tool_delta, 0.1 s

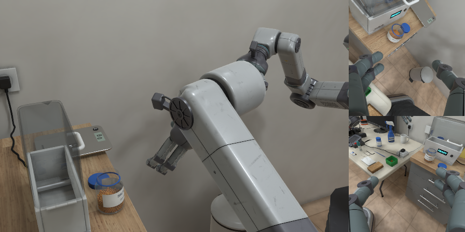R 176 396 960, -48 39 -79, -88 -15 46, 99, tips 0 -59 146, 12 57 147, -12 57 147. L -14 374 632, -42 71 56, 36 -44 82, 85, tips 0 53 146, 12 -49 147, -12 -49 147. Camera 613, 0 44 90, 100 0 0

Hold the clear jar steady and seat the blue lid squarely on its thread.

R494504532493500503505t500498500i500503500m500503500 L513519530507498463499t500499500i500498500m500498500
